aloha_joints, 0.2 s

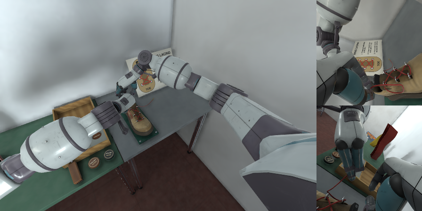R joints 68 34 -55 77 104 -73 -72, 742 -85 1012, 8 23 -97, -16 96 21, 5, tips 24 40 134, 26 76 136, 8 55 92. L joints 62 32 -73 116 10 -61 18, 666 -60 1008, 61 14 -78, -49 84 -23, 0, tips 21 -49 153, 25 -68 155, 9 -55 80. Torso joints 554. Base. Head -23 45. Camera 122 -33 1536, 64 -28 -71, -40 -92 0
[1.086, 0.563, -1.268, 2.029, 0.177, -1.067, 0.307, 0.00, 0.021, -0.049, 0.153, 0.025, -0.068, 0.155, 0.009, -0.055, 0.080, 1.186, 0.596, -0.961, 1.345, 1.818, -1.269, -1.256, 0.04, 0.024, 0.040, 0.134, 0.026, 0.076, 0.136, 0.008, 0.055, 0.092, 0.554, 0.000, 0.000, 0.000, -0.407, 0.792]

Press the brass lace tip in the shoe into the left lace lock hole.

[1.037, 0.543, -1.148, 2.002, 0.299, -1.089, 0.474, 0.00, 0.022, -0.059, 0.150, 0.026, -0.058, 0.151, 0.009, -0.055, 0.079, 1.198, 0.594, -0.954, 1.251, 1.865, -1.313, -1.314, 0.04, 0.024, 0.040, 0.134, 0.027, 0.075, 0.136, 0.008, 0.055, 0.093, 0.554, 0.000, 0.000, 0.000, -0.405, 0.793]
